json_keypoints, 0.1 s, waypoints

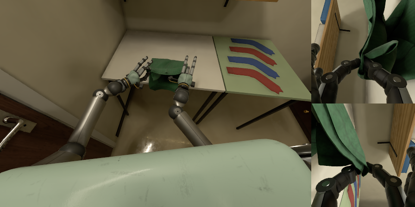R 625 -263 891, 91 -41 -7, 7 -2 100, 0, tips 0 -12 146, 23 78 145, 0 5 148, -23 86 142. L 642 -22 889, 55 -83 -6, -8 2 -100, 0, tips 0 8 146, 23 -77 145, 0 -10 147, -23 -79 145. Base. Head -6 59. Camera 121 -7 1362, 51 -6 -86, -11 -99 0
{"right": {"points": [516.1, -214.4, 899.7, 624.8, -262.9, 881.0, 626.2, -263.3, 900.9], "thumb": [0.0, -11.9, 146.0], "index": [23.0, 77.9, 145.3], "middle": [0.0, 5.5, 147.7], "ring": [-23.0, 85.6, 142.2]}, "left": {"points": [575.6, 77.7, 895.9, 641.0, -21.9, 878.8, 642.6, -22.3, 898.7], "thumb": [0.0, 7.8, 146.4], "index": [23.0, -77.4, 145.2], "middle": [0.0, -9.7, 147.5], "ring": [-23.0, -78.6, 145.2]}, "base": [0.0, 0.0, 0.000], "head": [-0.110, 1.026]}

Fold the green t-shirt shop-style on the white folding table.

{"right": {"points": [531.9, -217.0, 915.2, 641.1, -266.6, 903.9, 641.3, -266.6, 923.9], "thumb": [0.0, 23.4, 122.5], "index": [23.0, 78.9, 144.8], "middle": [0.0, -42.9, 105.4], "ring": [-23.0, 88.7, 140.1]}, "left": {"points": [593.0, 74.0, 915.8, 659.0, -25.7, 900.7, 660.0, -26.0, 920.6], "thumb": [0.0, -27.9, 121.7], "index": [23.0, -77.3, 145.2], "middle": [0.0, 38.8, 108.1], "ring": [-23.0, -79.5, 144.7]}, "base": [-0.2, -0.1, 0.000]}
